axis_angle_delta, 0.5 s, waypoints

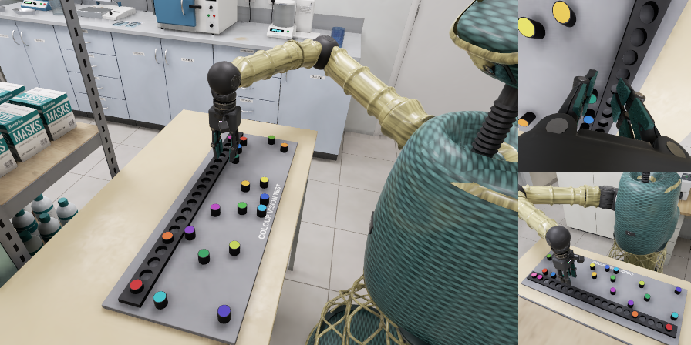R 646 -122 935, 0 -1 -100, 100 7 0, 36. Camera 315 646 1486, 22 -77 -60, -95 -31 4

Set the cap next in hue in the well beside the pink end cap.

position: -5.2 19.2 -0.4; rotation: 0.99 0.17 0.03 0.4
